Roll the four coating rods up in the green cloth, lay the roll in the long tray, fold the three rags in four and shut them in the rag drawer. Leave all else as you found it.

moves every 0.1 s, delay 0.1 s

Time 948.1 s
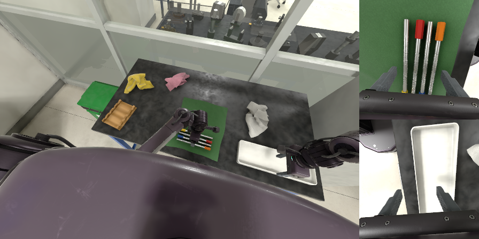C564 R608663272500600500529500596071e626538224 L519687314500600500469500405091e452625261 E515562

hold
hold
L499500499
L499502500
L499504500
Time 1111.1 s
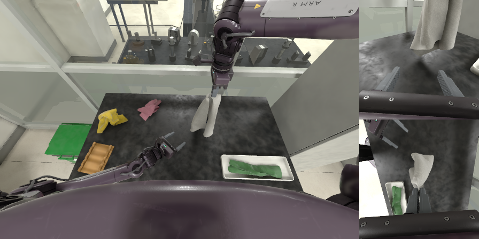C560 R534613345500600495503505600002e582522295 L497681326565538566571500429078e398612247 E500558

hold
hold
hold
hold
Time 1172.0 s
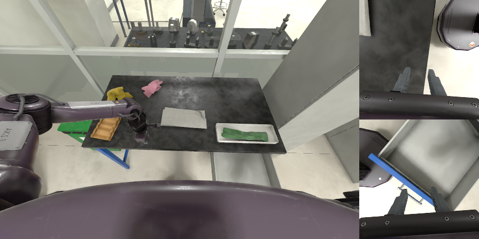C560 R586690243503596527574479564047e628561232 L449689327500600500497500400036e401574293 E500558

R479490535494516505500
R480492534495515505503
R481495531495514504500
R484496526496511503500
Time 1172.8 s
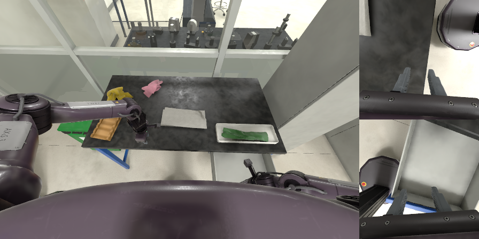C560 R572684267500599514594495535050e628564237 L449689327500600500497500400036e400574292 E500558

hold
hold
hold
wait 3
R499500498
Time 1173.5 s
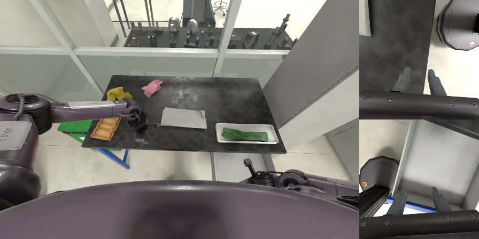C560 R572684267500599514594495535050e628564237 L449689327500600500497500400036e400574293 E500558

hold
hold
R500500499
B504500500
B512500500
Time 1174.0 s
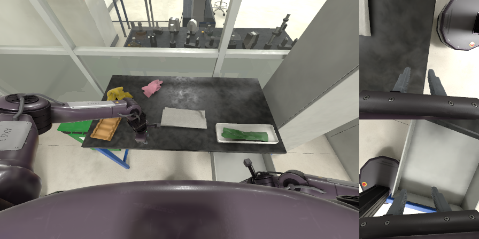C560 R572684267500599514594495535050e628564237 L449689327500600500497500400036e400574293 E500558

B521500500
B530500501
B537501501
B542501501
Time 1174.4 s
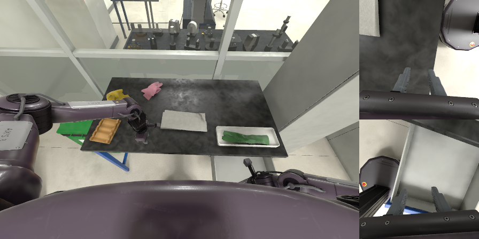C559 R572685268500599514594495535050e628564239 L449689328500600500497500400036e401575295 E500558

B545500500
B547500500
B547501501
B546501501
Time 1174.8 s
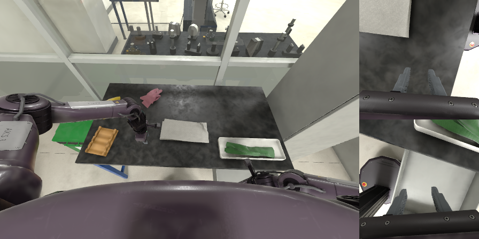C560 R572685267500599514594495535050e628564237 L449689327500600500497500400036e401574292 E500558

B542500501
B537500501
B530500500
B522500500
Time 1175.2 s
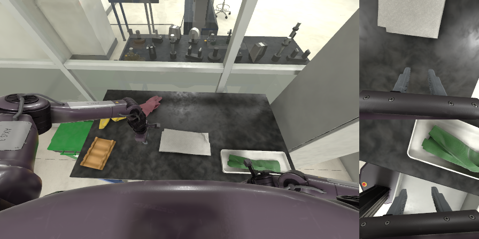C560 R572685266500599514594495535050e628564236 L449689326500600500497500400036e400574291 E500558

B513500500
hold
hold
hold
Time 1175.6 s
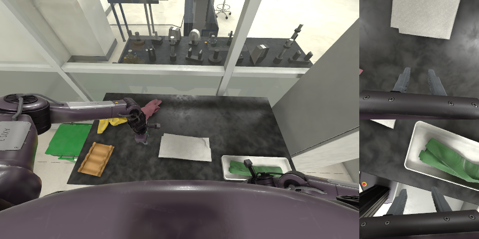C560 R572684266500599514594495535050e628563235 L449689326500600500497500400036e400574291 E500558

hold
hold
hold
hold
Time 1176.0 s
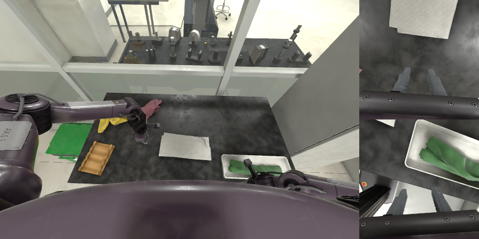C559 R572685267500599514594495535050e628564237 L449689328500600500497500400036e400574293 E500558

hold
R499499497
hold
R499500500
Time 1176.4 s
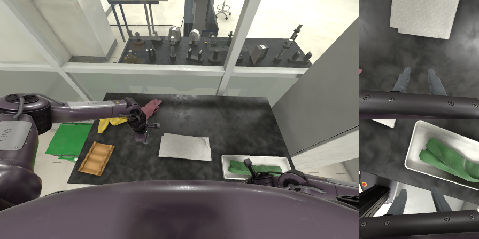C560 R572685267500599514594495535050e628564237 L449689327500600500497500400036e400574292 E500558

R496500503500501500500
R491499507500502500500
R483500513499503500500
R476501518498504500500
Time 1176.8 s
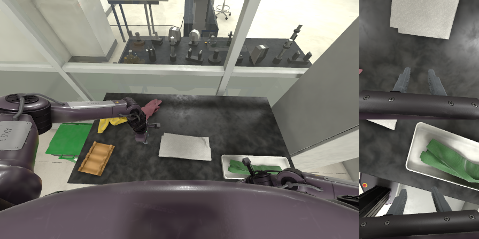C560 R569685269500599514594495533050e627569239 L449689327500600500497500400036e400574293 E500558

R471501522498506500500
R468502524498506501500
R467503526498506501500
R467504526498507500500
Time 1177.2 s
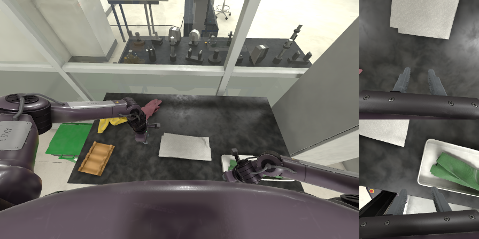C560 R556686280500599510597497525050e620585247 L449689327500600500497500400036e401574292 E500558

R467504525498507500500
R468505525498506500500
R469505525498506500500
R469505525498506500500e467522528
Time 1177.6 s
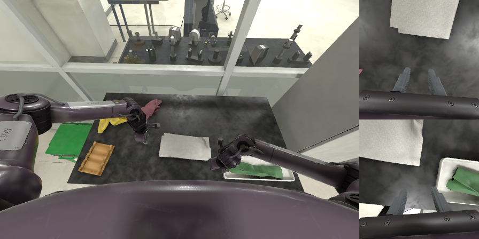C560 R542688292501600507599498515050e607600258 L449689327500600500497500400036e401574292 E500558

R468506525498506501500
R468507526498506501500
R468507527498506500500
R466507529499505500500
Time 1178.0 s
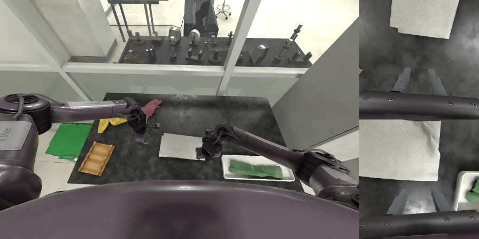C560 R530691302501600504600499507050e595606266 L449689327500600500497500400036e401574292 E500558

R466510529499505501500
R467512528499505501500
R471514525499505500500
R477516521499504500500
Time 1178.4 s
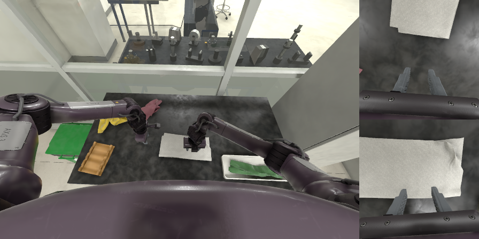C560 R515695315500600501600500498050e578610276 L449689327500600500497500400036e401574292 E500558

R485520514499503500500
R492521508500502501500
R497517503
R500512500
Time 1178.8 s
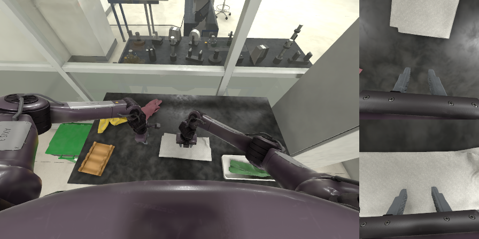C560 R507704322500600499600500493050e566610280 L449689327500600500497500400036e401574292 E500558

R501506499
hold
hold
hold
hold
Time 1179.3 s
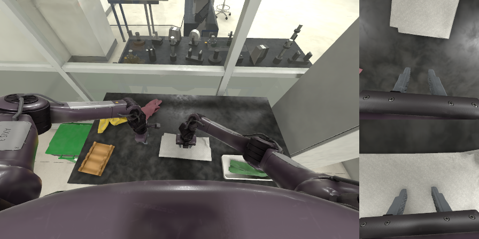C560 R506708323500600500600500493050e564611280 L449689327500600500497500400036e401574292 E500558

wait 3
R502500499
R502502499
R501502499
R500502499
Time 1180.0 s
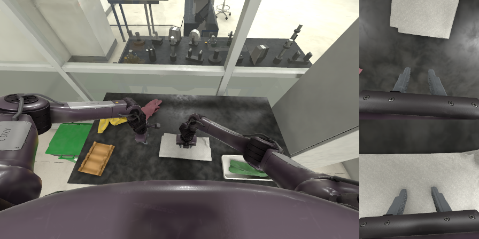C560 R507708323500600500600500493050e564611280 L449689327500600500497500400036e401574292 E500558

R500502499
R501502499500500500497
R501502499500500500509
R501502499500500500504
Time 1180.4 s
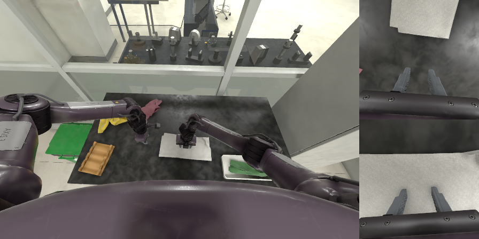C560 R507709323500600500600500494050e563611280 L449689327500600500497500400036e401574292 E500558

hold
R501501499
hold
R501501498500500500495
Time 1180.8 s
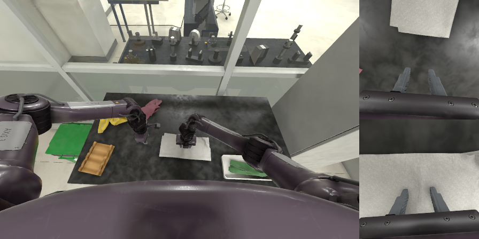C560 R507709323500600500600500494044e563611280 L449689327500600500497500400036e401574292 E500558

hold
R501502498
hold
R501502498500500500495
hold
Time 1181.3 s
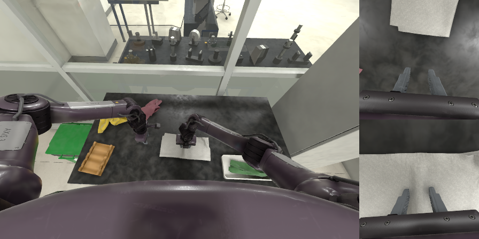C560 R507709323500600500600500494040e563611280 L449689327500600500497500400036e401574292 E500558

R502501498
hold
R501502498500500500495
hold
hold
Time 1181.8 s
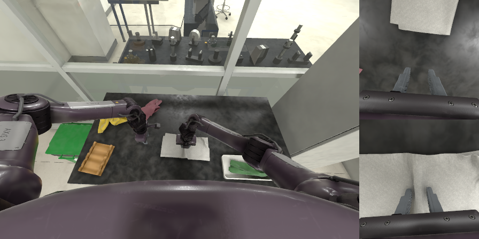C560 R507709323500600500600500494030e564611280 L449689327500600500497500400036e401574292 E500558

hold
R502502498500501500495
hold
hold
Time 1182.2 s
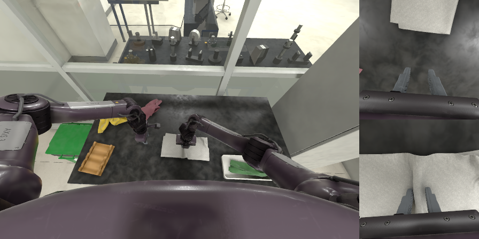C560 R507709323500600500600500493025e564611280 L449689327500600500497500400036e401574292 E500558

hold
R502502498500500500495
hold
R502502498500500500495
hold
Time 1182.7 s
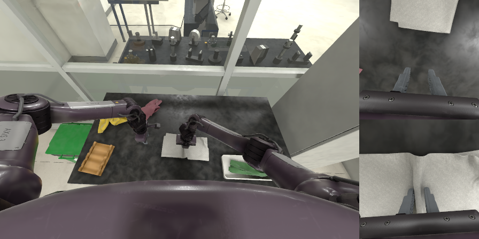C560 R507709323500600501600500493020e564611280 L449689327500600500497500400036e401574292 E500558

R501502498500500500497
hold
R502502498499500500497
hold
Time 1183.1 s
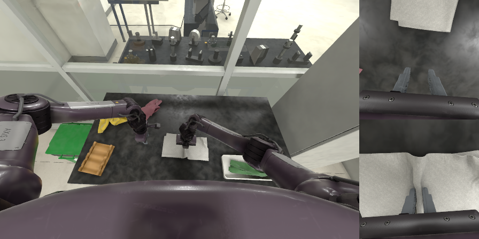C560 R507709323500600501600500493013e564611280 L449689327500600500497500400036e401574292 E500558

R501502498500500500496
hold
R502502498500500500495
R502502498500500500495
